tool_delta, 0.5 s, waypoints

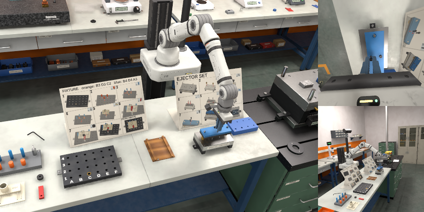R 384 1016 1116, 0 100 0, -33 0 94, 9. Base. Camera 1150, 5 63 78, 100 -8 0

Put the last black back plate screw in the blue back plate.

R500500511500500500492 B500500500
